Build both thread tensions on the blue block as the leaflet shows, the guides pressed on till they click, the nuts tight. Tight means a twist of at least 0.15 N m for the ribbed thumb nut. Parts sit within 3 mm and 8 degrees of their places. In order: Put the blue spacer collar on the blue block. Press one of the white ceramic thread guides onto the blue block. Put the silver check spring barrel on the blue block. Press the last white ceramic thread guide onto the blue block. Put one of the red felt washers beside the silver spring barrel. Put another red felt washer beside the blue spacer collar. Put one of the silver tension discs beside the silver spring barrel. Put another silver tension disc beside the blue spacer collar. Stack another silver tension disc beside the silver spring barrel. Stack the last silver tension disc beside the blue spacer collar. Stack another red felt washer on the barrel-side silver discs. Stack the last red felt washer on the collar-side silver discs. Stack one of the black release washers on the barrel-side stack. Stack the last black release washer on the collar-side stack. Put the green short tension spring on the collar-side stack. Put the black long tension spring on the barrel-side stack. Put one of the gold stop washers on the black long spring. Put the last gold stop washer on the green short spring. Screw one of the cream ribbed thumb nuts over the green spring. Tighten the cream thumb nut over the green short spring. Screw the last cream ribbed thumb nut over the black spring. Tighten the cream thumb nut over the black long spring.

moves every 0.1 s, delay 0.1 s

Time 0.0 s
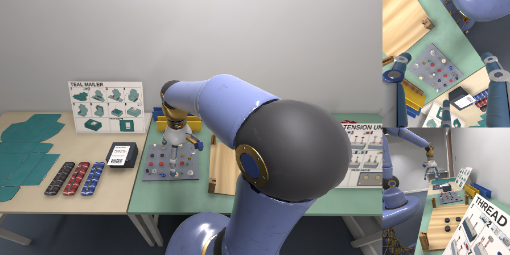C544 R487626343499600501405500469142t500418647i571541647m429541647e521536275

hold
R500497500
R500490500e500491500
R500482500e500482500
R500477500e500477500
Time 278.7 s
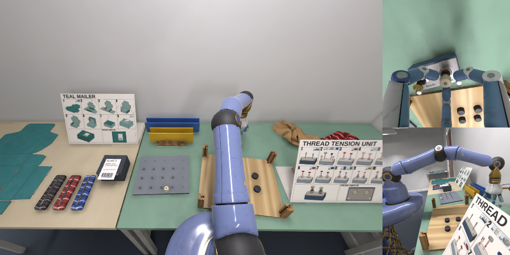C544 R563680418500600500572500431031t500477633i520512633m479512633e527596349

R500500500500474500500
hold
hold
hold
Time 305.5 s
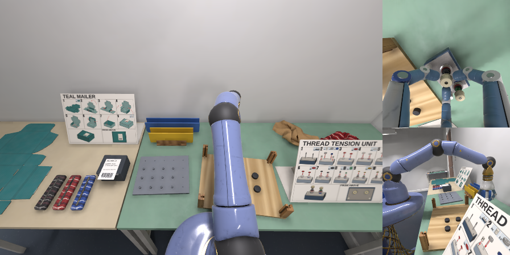C544 R548679417500600500583500555028t500478633i519511633m481511632e524587345

R500499500499445501500
R500500500500444501500
R500500500500444501500
R500499500500445500500
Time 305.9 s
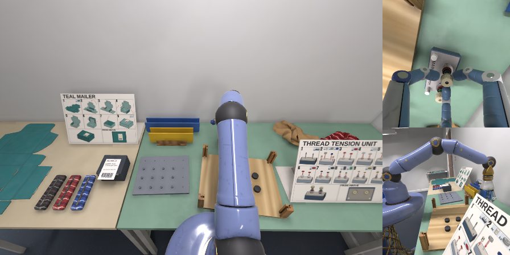C544 R548679417500600500528500596028t500478633i519511633m481511632e529585345

R500499500499445500500
R500500500499444500500e508500499
R499500500499444501500
R499500500499445501500
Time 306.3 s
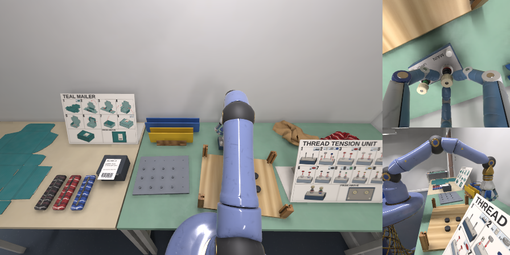C544 R548679417501600500441500581028t500478633i519511633m481511632e533585344

R500500499500445501500
R500500500500445501500
R500499500500444500500
R500500500500444500500
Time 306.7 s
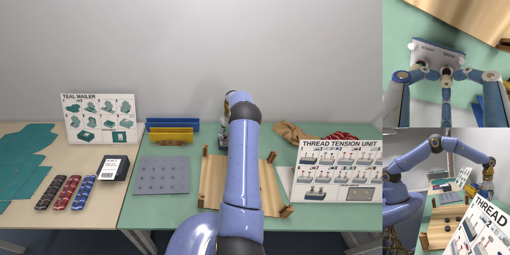C544 R548678417500600500401500514028t500478633i519511633m481511632e538584343

R500499500500445501500
R500499499499445501500
R500500500499448500500
R499500500500467500500
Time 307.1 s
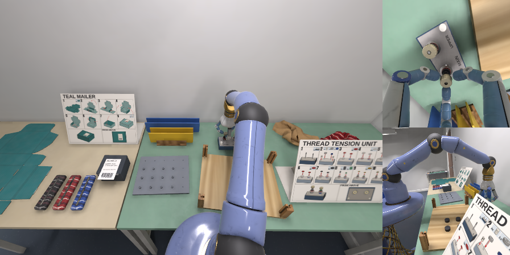C544 R548678417500600500422500438028t500478633i519511633m481511632e543585342

R500500500
R500499500500498500500
R500500500500500500500
hold
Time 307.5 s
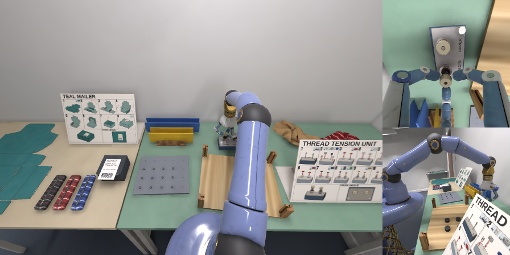C544 R548678417500600500443500418028t500478633i519511633m481511632e544585342

Rt500503500i497499500m502499500
Rt500505500i496498500m504497500
Rt500505500i495497500
Rt500504500i496497500m504497500
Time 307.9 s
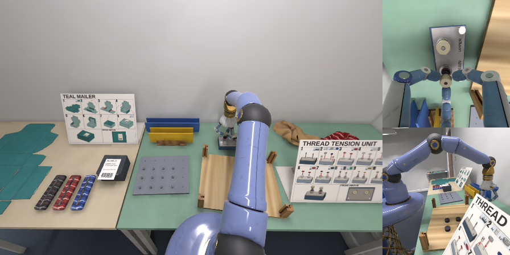C544 R548678417500600500443500418026t500480633i518511633m482511632e544585342

Rt500498500i495497500m500501500
Rt500501498i498498498m503499498
Rt500504497i495497496m506496496
Rt500505497i495497495m507496496
R500499500500504500500
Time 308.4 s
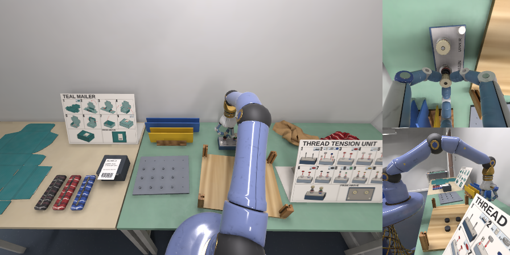C544 R548678417500600500443500418019t500482632i514508633m485509632e544585342

R500499500500522500500m505496497
R500500500501542500500
R500499500501553499500i494497496m505495496
R501499500500556499500t500505498i493496496m506495496
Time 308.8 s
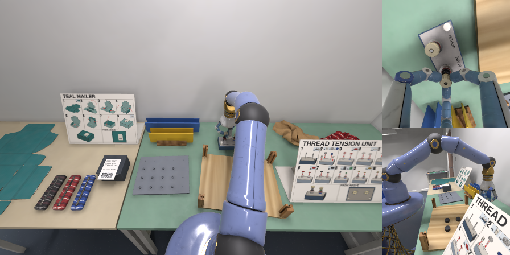C544 R548679417500600501415500447018t500482632i514508632m485509632e543585342

R501499500500556500500t500506497i492496495m507494495
R501499500500556500500
R501499500500556499500
R501499500500555499500i492495495
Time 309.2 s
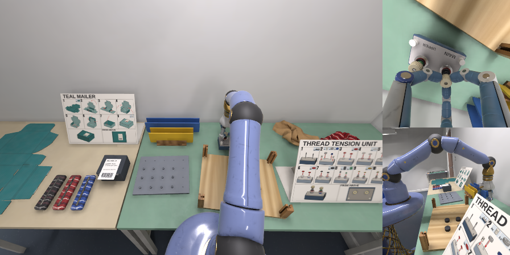C544 R548679417500600500403500525018t500483632i514509632m485509632e538584343

R501499500500555499500
R501499500500556500500e486501502
R501499500501556500500
R501499499501555499500
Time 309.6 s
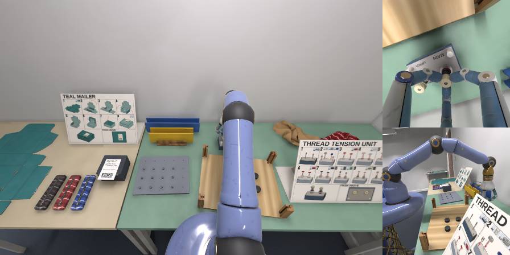C544 R548679418500600500451500587018t500483632i514508632m485509632e533585344

R501499499500555499500
R501499499500556500500
R501499499500556500500
R501499499501556499500
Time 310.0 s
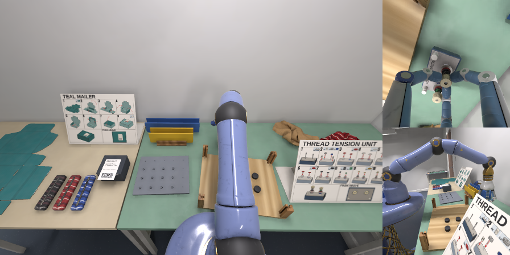C544 R548679418500600500529500596018t500483632i514508632m486509632e528586345

R501499499501556499500
R501499499500555499500
R501499499500555500500m506493495
R501499499501556500500
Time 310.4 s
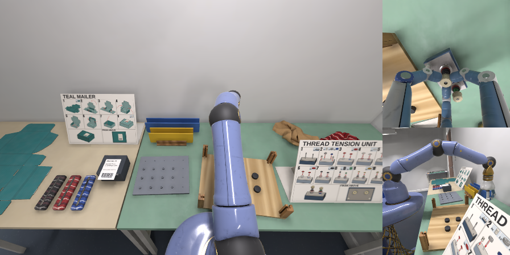C544 R548679418500600500589500545018t500482632i514508632m486509632e524587345

R501499499501556499500
R500499499500555499500
R500499499500555499500
R500499499501552500500
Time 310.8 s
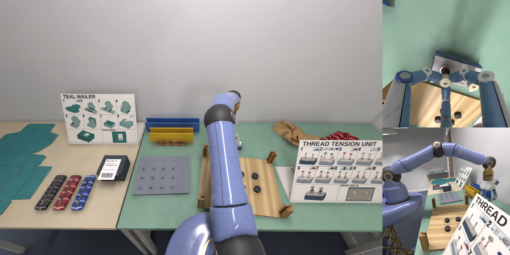C544 R548679417500600500594500467018t500482632i514508632m485508632e520589346

R500499500501533500500
R500499500500513500500
hold
hold
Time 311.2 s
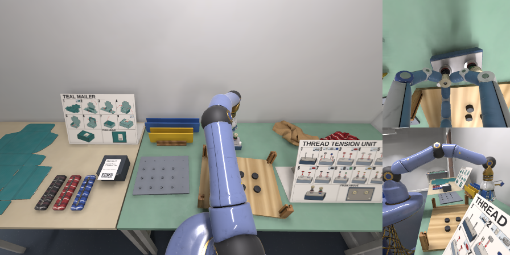C544 R548679417500600500574500432018t500482632i513508632m485508632e518590347

hold
hold
R500498500
Ri494495495
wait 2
Rt500503498i497497497m504497497
Rt500501500i499500500m501500500
Rt500499500i501501500m499500500
Rt500498500i501501500m499500500
Rt500498499i502501499m498501499
Rt500497499i502501499m498501499
